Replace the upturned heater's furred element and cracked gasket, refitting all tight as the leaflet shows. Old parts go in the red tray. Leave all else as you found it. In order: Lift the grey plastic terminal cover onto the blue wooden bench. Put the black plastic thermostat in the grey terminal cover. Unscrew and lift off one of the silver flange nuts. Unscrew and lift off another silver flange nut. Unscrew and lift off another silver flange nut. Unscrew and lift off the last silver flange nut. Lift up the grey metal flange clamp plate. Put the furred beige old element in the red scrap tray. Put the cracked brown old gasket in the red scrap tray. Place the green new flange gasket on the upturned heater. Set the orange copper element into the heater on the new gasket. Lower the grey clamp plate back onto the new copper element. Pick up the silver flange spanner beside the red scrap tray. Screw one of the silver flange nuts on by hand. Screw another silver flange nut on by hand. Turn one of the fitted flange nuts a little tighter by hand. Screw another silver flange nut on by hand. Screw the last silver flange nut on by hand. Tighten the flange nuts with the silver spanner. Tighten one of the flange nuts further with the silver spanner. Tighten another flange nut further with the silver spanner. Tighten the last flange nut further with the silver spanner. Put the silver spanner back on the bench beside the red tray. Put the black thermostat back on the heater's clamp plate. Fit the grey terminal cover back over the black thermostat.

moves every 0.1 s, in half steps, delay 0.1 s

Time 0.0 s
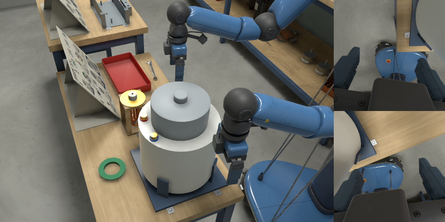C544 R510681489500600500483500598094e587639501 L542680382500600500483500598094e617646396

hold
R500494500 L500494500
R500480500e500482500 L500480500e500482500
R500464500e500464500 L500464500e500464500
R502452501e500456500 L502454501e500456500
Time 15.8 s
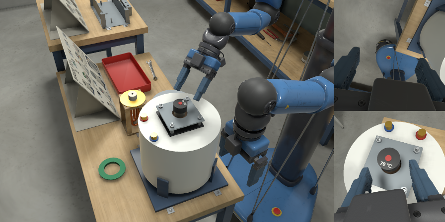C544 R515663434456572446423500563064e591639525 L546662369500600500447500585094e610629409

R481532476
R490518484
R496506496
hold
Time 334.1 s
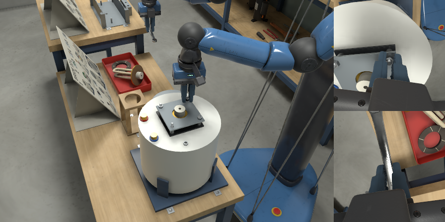C544 R481693587500600500403501475013e549627546 L518674445500600500600500500012e597625436

L498500502502614500500
L500500502502614500500
L500500502502614500500
L500500502502612500500
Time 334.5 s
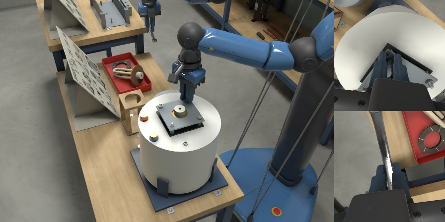C544 R481694587500600500403501475013e549627546 L518675445500600500564500424012e596625436

L500500502502606500500
L500498502502564500500
L500498502500520500510
L500498502500504500509
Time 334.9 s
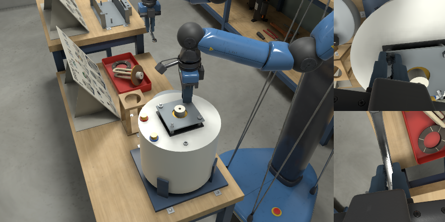C544 R481694587500600500403501475013e549627546 L517675445501600500509500400012e596624437

hold
hold
L502500500
hold
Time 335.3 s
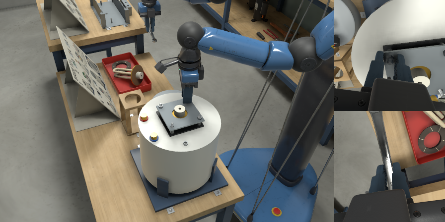C544 R481694587500600500403501475013e549627546 L517674445500600500508500400021e596624437

L500500498500490500500
L500500498500450500500
L502500500500410500500
L502500500500392500500
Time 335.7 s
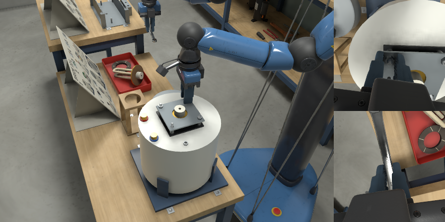C544 R481694587500600500403501475013e549627546 L517675445501600500534500406021e596624437

L500498500500386500500
L500498500500386500500
L500500500500388500500
L502500500500388500500
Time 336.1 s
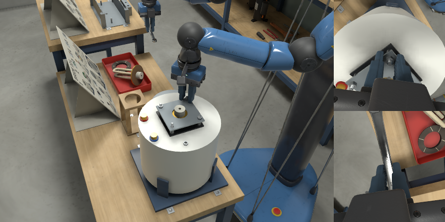C544 R481694587500600500403501475013e549627546 L517674445500600500594500465021e596624436

L502500500500388500500
L500498500500388500500
L500498500500386500500
L500500500500388500500
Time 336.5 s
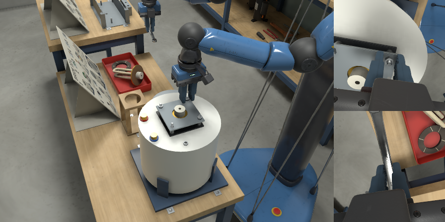C544 R481694587500600500403501475013e549627546 L518674445500600500587500549021e597625436

L500500500500388498500
L500500500500386498500
L500498500500386500500
L502500500500388500500
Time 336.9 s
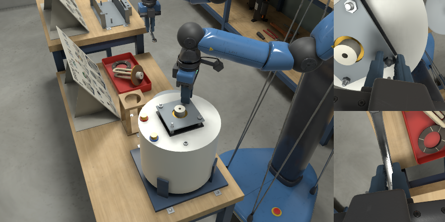C544 R481694587500600500403501475013e549627546 L517675445500600500519500598021e596624436

L502500500500388500500
L500500500500388500500
L500498500500386500500
L500498500500386500500
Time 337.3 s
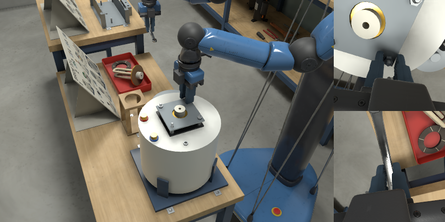C544 R481694587500600500403501475013e549627546 L517675445500600500437500578021e597625436

L500500500500388500500
L502500500500388500500
L502498500500388500500
L500500500500388500500
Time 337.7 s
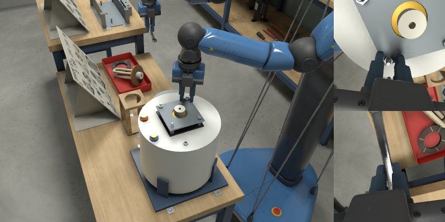C544 R481694587500600500403501475013e549627546 L518675445500600500400500502021e597625437

L500500500500394500479
L500498498500434500500
L500498498500478500500
L500500500500496500500
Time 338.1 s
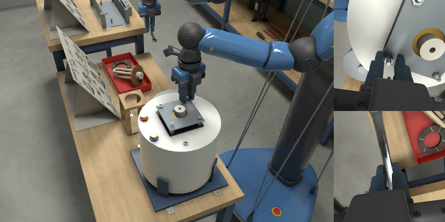C544 R481694587500600500403501475013e549627546 L517674445500600500418500443021e597625436

hold
hold
hold
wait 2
L500500500500544500500
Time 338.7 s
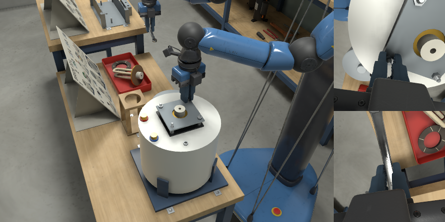C544 R481694587500600500403501475013e549627546 L518674445500600500418500443012e597625437

L500500500500590500500
L500500500500604500500
L500500500500604500500
L498500500500604500500
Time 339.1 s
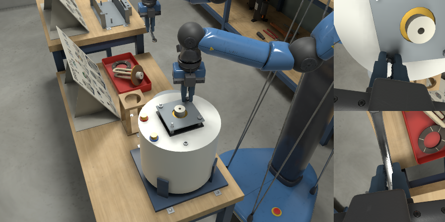C544 R481693587500600500403501475013e549627546 L518675445500600500400500503012e597625437

L498500500502604500500
L498500500502602500500
L498500500500602500500
L498500500500604500500
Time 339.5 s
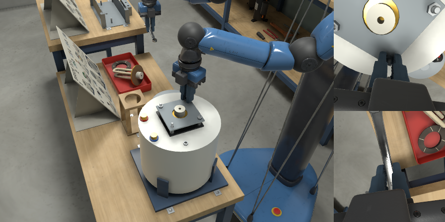C544 R481693587500600500403500475013e549627546 L518675445500600500432500574012e597625437

L498500500502604500500
L498500500502604500500
L498500500502604500500
L498500500502602502500
